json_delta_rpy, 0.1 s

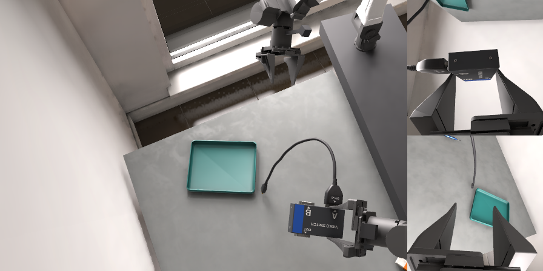R 390 -129 258, 32 78 -54, 93 -14 35, 58. L 399 286 295, 79 -47 -40, 36 88 -32, 64. Camera 610 503 1282, 2 -46 -89, -97 20 -13

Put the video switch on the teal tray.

{"right": {"position": {"x": 14.0, "y": 21.8, "z": 1.6}, "rotation": {"roll": 0.5, "pitch": -1.0, "yaw": 3.9}}, "left": {"position": {"x": 6.6, "y": -11.9, "z": -3.0}, "rotation": {"roll": 1.5, "pitch": -2.2, "yaw": 5.9}, "grip": 0.72}}
